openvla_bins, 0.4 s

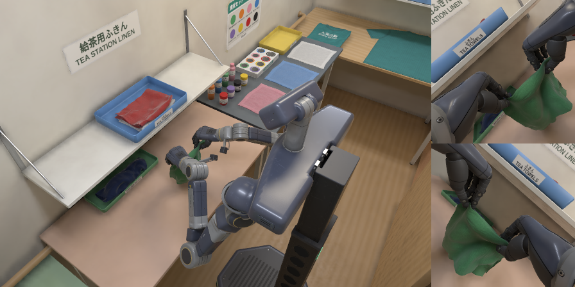R -85 13 1513, -43 52 74, -85 -51 -13, 0, tips 15 34 124, 21 49 125, 5 49 126, -13 47 122, -28 49 109. L -162 74 1426, -25 36 90, 47 85 -21, 0, tips 15 -38 126, 23 -51 126, 4 -52 126, -13 -47 121, -28 -49 109. Base. Camera 1279, 0 -69 -72

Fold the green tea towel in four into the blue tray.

128 128 128 128 128 128 0 128 128 128 128 128 128 128 128 128 128 128 128 128 128 128 128 128 128 128 128 128 0 128 128 128 128 128 128 128 128 128 128 128 128 128 128 128 128 127 130
